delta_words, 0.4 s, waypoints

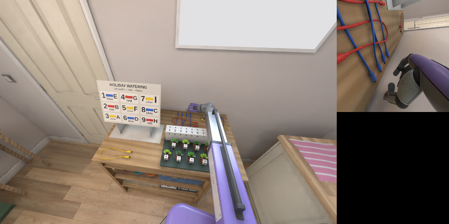R 215 718 799, 7 73 68, -99 -3 13, 7, tips 17 30 104, 18 66 105, 7 36 87, -9 31 78, -18 32 70. Base. Head 18 43. Camera 1686, 0 68 73, 100 0 0

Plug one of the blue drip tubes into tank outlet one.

R right 7 down 64 near 1 tipaway 0 close 1t500500500i500500500m499500500r500500500l501500500 B500500500
